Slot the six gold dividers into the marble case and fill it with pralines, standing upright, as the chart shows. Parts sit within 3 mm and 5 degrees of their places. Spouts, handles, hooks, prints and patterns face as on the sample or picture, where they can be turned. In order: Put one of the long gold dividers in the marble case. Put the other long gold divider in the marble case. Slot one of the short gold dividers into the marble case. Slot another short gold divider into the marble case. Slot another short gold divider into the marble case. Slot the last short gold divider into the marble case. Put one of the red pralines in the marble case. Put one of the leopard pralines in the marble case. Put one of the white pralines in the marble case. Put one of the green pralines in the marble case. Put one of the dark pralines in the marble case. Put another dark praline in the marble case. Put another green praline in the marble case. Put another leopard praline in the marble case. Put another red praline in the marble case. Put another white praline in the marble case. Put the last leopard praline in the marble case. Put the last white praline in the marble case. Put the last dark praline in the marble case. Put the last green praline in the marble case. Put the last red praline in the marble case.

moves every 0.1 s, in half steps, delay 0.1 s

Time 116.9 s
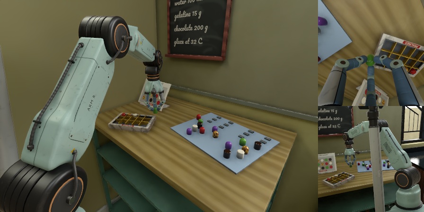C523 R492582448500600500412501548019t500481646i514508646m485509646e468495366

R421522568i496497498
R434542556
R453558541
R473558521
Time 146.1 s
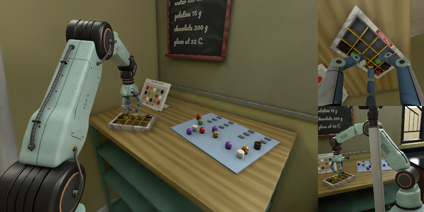C523 R467587452500600500400500506040t500472647i525514647m476514647e458495370

R599490460
R599496460
R600498461
R598500462
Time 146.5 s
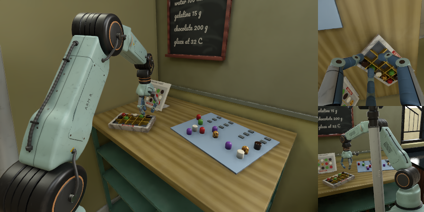C523 R489585444499600500400499506040t500472647i525514647m476514647e466493364

R599500460
R599500460
R602500460
R598500462
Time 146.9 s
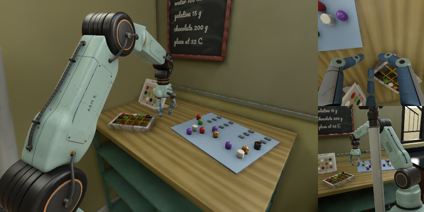C523 R508585436499600500400499506040t500472647i525514647m476514647e472494362

R600500461
R599500460
R600502459
R600502461
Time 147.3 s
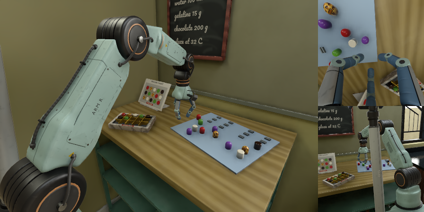C523 R530585428499600500400499506040t500472647i525514647m476514647e480497360

R600504461
R600510461
R597518461
R588530465
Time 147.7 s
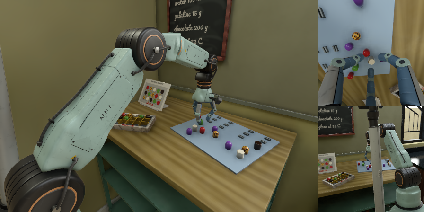C523 R552587420499600500400499506040t500472647i525514647m476514647e491503360

R574540470
R546540482
R520534493
R504524499
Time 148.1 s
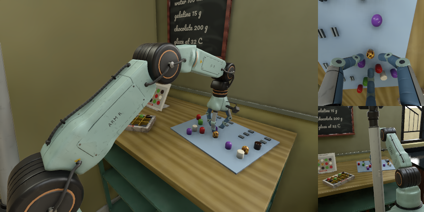C523 R566595415499600500400499506040t500472647i525514647m476514647e501512360

R500512500
R500504500
hold
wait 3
R499510498t500506500i495497500m505498500
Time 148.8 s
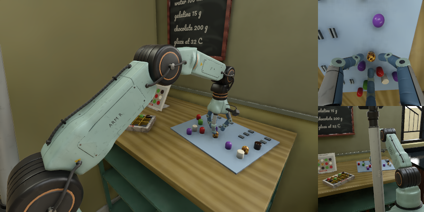C523 R566597415500600500400500506040t500472647i525514647m476514647e501513360

R499520498
R500520500t500506500i495497500m505497500
R500514500t500506500i495497500m505497500
R500508500t500506500i495497500m505497500
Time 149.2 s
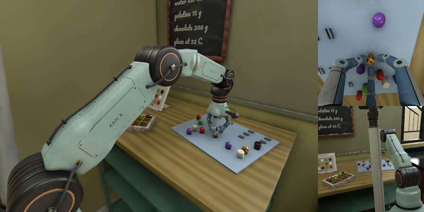C523 R566601414500600500400500506028t500479647i520511647m481511647e502514360

Rt500506500i495497500m505497500
Rt500506500i495497500m505497500
Rt500503498i497498498m503498498
Rt500505497i493496496m507496496
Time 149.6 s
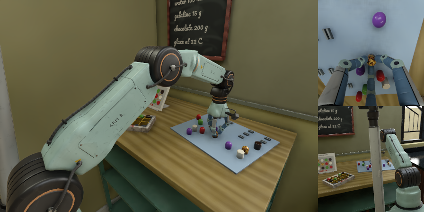C523 R566601414500600500400500506019t500484648i516509648m484509648e502514360

hold
R500498500
R500486500m506497497
R498468501
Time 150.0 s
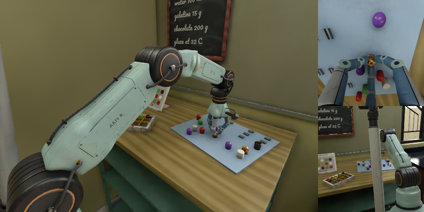C523 R566601414500600500400500506018t500484647i516509647m485509647e502514360

R491444501
R479428508
R451432520500498500500
R424452531
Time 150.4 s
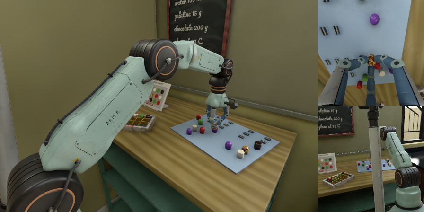C523 R562588416500600500400500506018t500484647i516509647m485509647e499510359

R409468537500498500500
R403480539
R403490539498498501500
R402496542498496501500
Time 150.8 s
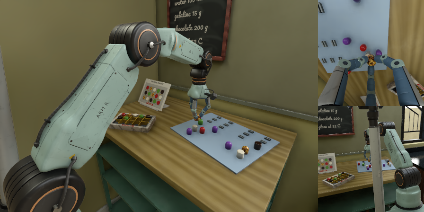C523 R542582424501600500400501504018t500484647i516509647m485509647e488500359

R401500543
R400500541501498502500
R400500541501498502500
R401500540
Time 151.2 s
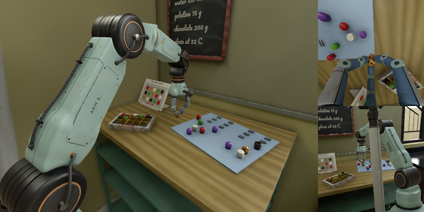C523 R520582432500600500400500502018t500484647i516509647m485509647e478495360

R401500540501498502500
R400500541501496502500
R401500540
R401502540500498500500
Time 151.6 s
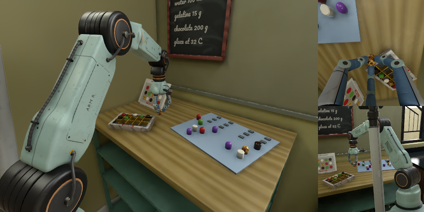C523 R499582441500600500400500500018t500484647i516509647m485509647e470493362

R401504540500498500500
R402508542501498502500
R402514542501496502500
R409524537
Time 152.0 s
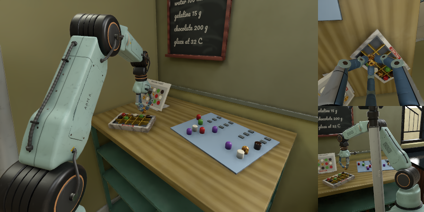C523 R474584451501600500400501498018t500484647i516509647m485509647e461495368

R426544530
R452558522
R475556513
R491542504
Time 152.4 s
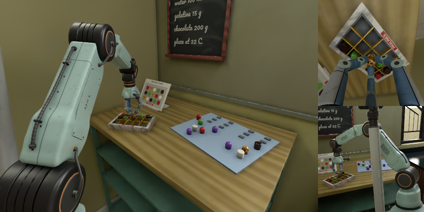C523 R462593455501600500400501498018t500484647i516509647m485509647e457498373

R499524498
R502512499
hold
hold
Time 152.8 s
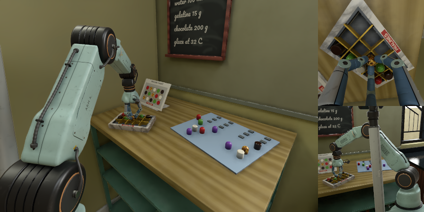C523 R462598455500600500400500498018t500484647i516509647m485509647e457500375

R500500500500498500500
hold
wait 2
R500502500t500502499i497498499m503499499
R500506500t500501500i499500500m501500500
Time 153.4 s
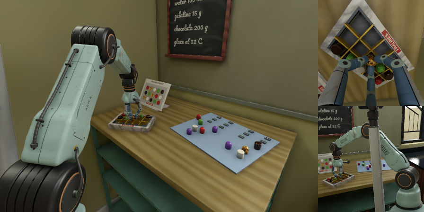C523 R462598455500600500400500497018t500484647i516509647m485509647e457500375

Rt500498500i502501500m498501500
Rt500497500i503501500m497501500
hold
Ri502501500
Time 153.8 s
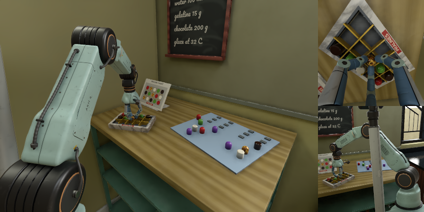C523 R462599455500600500400500497023t500481647i517510647m483510647e457500375

Rm501500500
Rm501500500
Ri501501500
hold
R500498500t500494500i505504500m496503500
R500488500t500491500i507504500m493504500
R503474500i505503500
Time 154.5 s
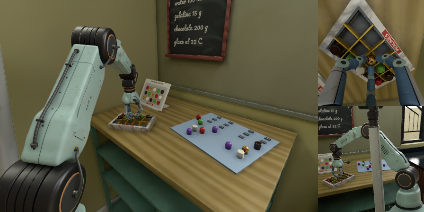C523 R462598455500600500400500497030t500478647i521512647m481511647e457500375

R520458493500502500500
R543450484498504501500
R569454473498506501500
R587470468500508500500
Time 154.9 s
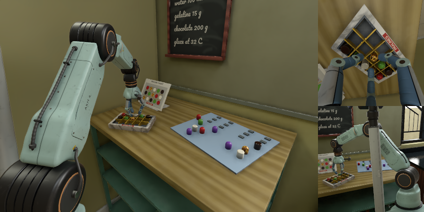C523 R467590454500600500400500498040t500472647i524514647m476514647e458498372

R598482465500508500500
R601490463500508500500
R601494463499508498500
R601498463499508498500
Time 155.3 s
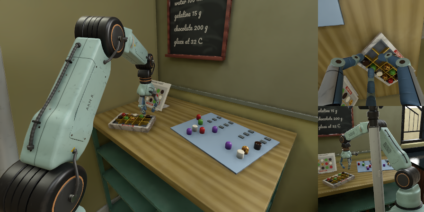C523 R487586447499600500400499504040t500472647i524514647m476514647e466495367

R601500466499510498500
R601500466499510498500
R599500464500508500500
R599502464500508500500
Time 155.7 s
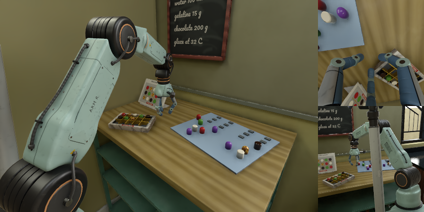C523 R509585440500600500401500511040t500472647i524514647m476514647e474496364

R599504464499508498500
R599506464499508498500
R598508465502508499500
R596516466502508499500
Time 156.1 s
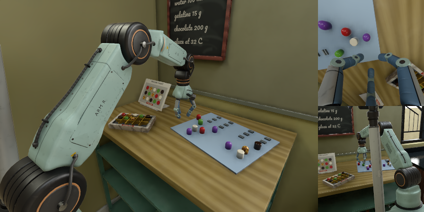C523 R531586432499600500401499517040t500472647i524514647m476514647e483500363

R586530469499508498500
R572540474499506498500
R546540485
R518534495
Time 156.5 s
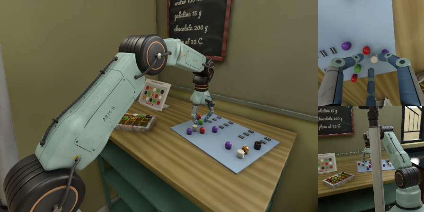C523 R550592425499600500403499522040t500472647i524514647m476514647e493508363

R503524498
R500512500
R500504500500502500500
hold
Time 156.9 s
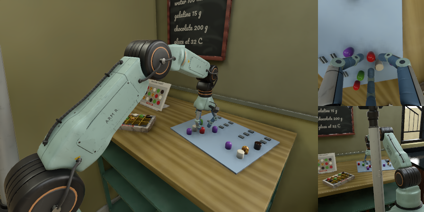C523 R553597424500600500403500523040t500472647i524514647m476514647e495510364

hold
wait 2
R498508501t500506500i496497500m505497500
R497518502
R498520501t500506500i496497500m505497500
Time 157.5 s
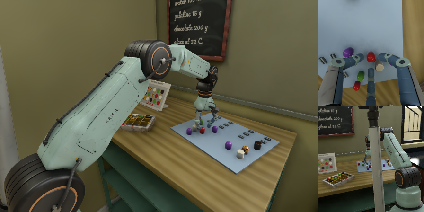C523 R553598424500600500403500523038t500473647i524514647m477514647e495510364

R501516502t500506500i495498500m505497500
Rt500506500i495498500m505497500
R500502500t500506500i495498500m505497500
Rt500506500i495497500m505497500
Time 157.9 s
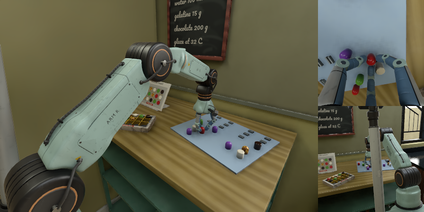C523 R552601425499600500403500523023t500481647i518511647m483510647e495511365

Rt500502499i498499499m502499499
Rt500504497i494496497m506496496
Rt500505497i494496496m507496496
R500498500
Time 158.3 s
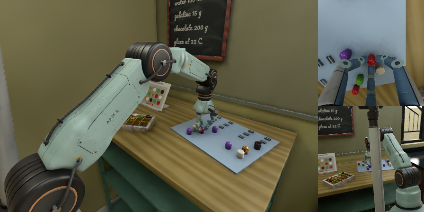C523 R552601425500600500403500523019t500484647i516510647m485509647e495511365

R500486500m505497497
R497470500
R491446501500498500500
R480430507
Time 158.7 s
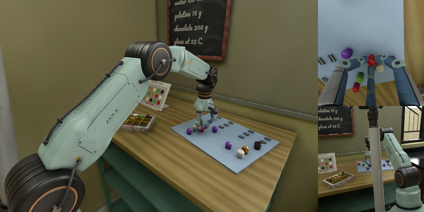C523 R552598425500600500403500523018t500484647i516509646m485509646e495510364

R454434518500494500500
R426450527500490500500
R408468533500488500500
R401480536500488500500
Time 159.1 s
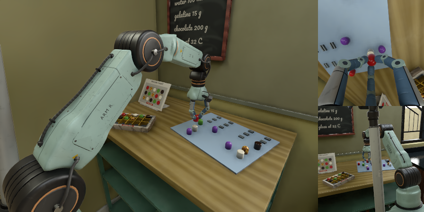C523 R543585428500600500402500519018t500484647i516509646m485509646e488503362

R403490536500488500500
R402496538500488500500
R401498536498488501500
R403500536500488503500
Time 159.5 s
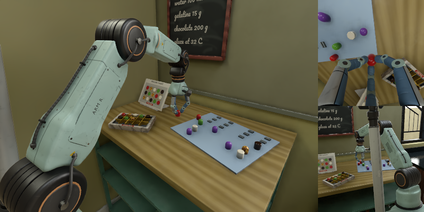C523 R521582436501600500400501510018t500484647i516509646m485509646e478497363

R402500538501488502500
R401500536501488502500
R402504535500488500500
R402510538500488500500
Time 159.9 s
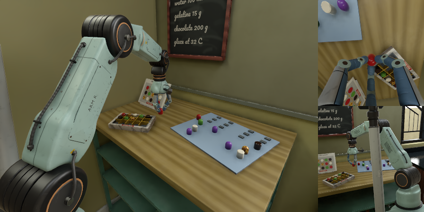C523 R499582443500600500400500501018t500484647i516509646m485509646e469495365

R403518536501488502500
R409526535501488502500
R428544526501490502500
R452558519498494501500
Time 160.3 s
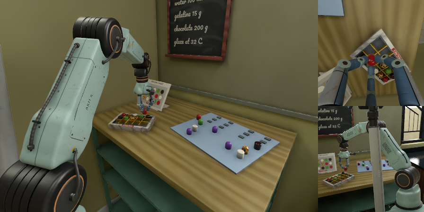C523 R476587452501600500400501490018t500484647i516509646m485509646e461497370

R477554509
R492542503501498502500
R500522500
R502510499
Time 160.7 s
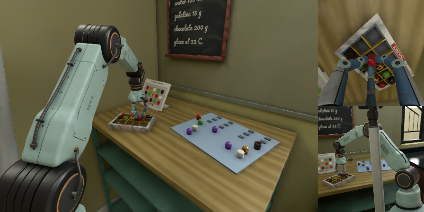C523 R471597453500600500401500488018t500484647i516509646m485509646e460499374

Ri494498498m505497498
hold
hold
hold
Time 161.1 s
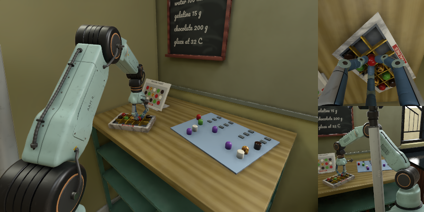C523 R471598453500600500401500488018t500484646i516510646m485509646e461500374

hold
R501502502t500502499i497498499m503498499
R501504502t500499500i500499500m501500500
Rt500498500i502501500m498501500
Rt500498500
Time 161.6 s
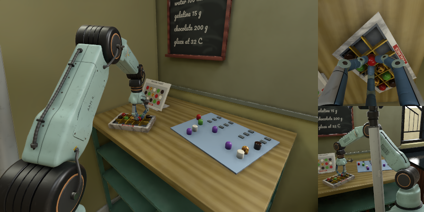C523 R471598453500600500401500488020t500484647i516510647m485509647e461500374

hold
Rt500498500
Ri499499500
hold
hold
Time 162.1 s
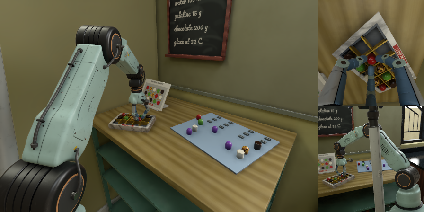C523 R472599453500600500401500488024t500480647i518511647m483510647e461500374

R500488500t500492500i507504500m493504500
R504472499i507504500
R523454491
R547446484
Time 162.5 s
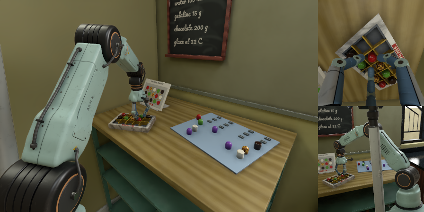C523 R472595453500600500401500488036t500474647i522513647m478513647e461499373

R575456474500498500500t500499500
R595470468500496500500
R601484466499496498500
R603490466499496498500
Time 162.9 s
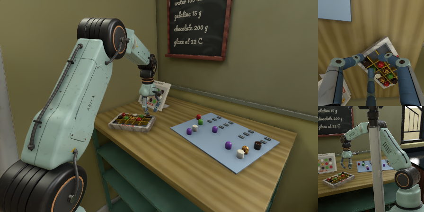C523 R492586447500600500401500486039t500472647i524514647m476514647e468496367

R604496463
R604500463500496500500
R603502466
R605504465499496498500
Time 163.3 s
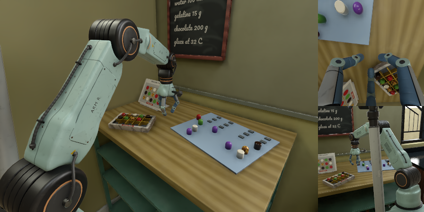C523 R512585440499600500401499483039t500472647i524514647m476514647e474497365

R605510465
R599516467499498498500
R593528469500496500500
R578540475
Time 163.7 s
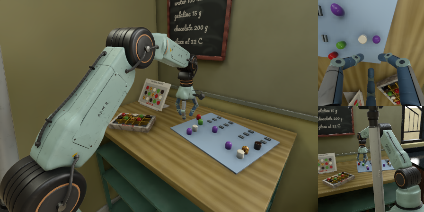C523 R535588433499600500402499481039t500472647i524514647m476514647e484502365

R552544483500498497500
R521538492
R505524497
R500512500
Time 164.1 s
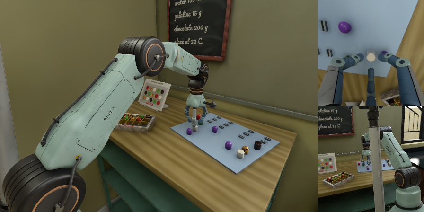C523 R544597430500600500402500480039t500472647i524514647m476514647e491508366

hold
hold
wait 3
R500508500t500505500i496497500m504497500
R499516498
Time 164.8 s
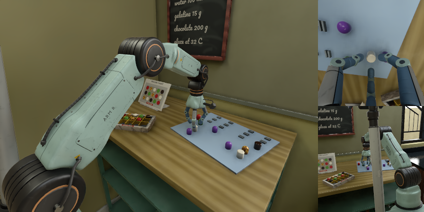C523 R544597430500600500402500480039t500472647i524514647m476514647e491508366

R499518498t500505500i496497500m504497500
R500514500t500505500i496497500m505498500
Rt500505500i496498500m505498500
R500502500t500505500i495498500m505498500
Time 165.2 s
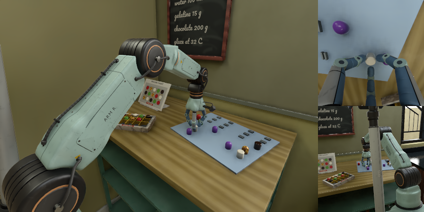C523 R544601430500600500402500480026t500479647i519511647m482511647e491509366

Rt500505500i495498500m505497500
Rt500502499i497498499m502498499
Rt500505497i494496496m506496496
hold
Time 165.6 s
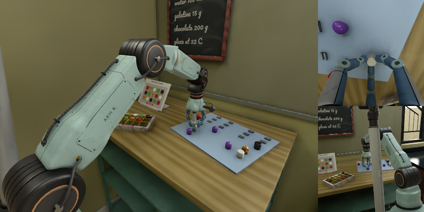C523 R544601430500600500402500480022t500481647i517510648m484510648e491509366

R500498500m506497497
R500486500i495497498
R498468501
R490446502
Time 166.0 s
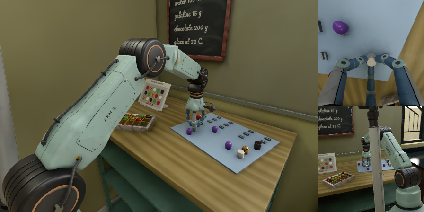C523 R544600430500600500402500480021t500482646i517510646m484509646e491509366

R474428508500502500500
R445436519500506500500
R418456529498508501500
R405476532498508501500
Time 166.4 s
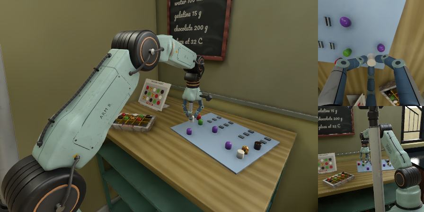C523 R535586433501600500402501483021t500482646i517510646m484509646e484501364

R399486534501508502500
R398492535501508502500
R398496535500508500500
R398502535500508500500
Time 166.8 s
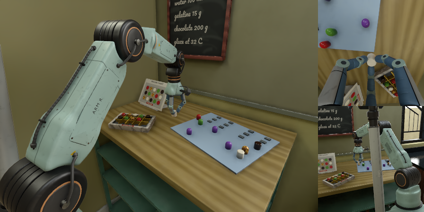C523 R516583439500600500401500488021t500482646i517510646m484509646e476497364

R399506534501508502500
R398512535501508502500
R402522535501506502500
R420542529500506503500
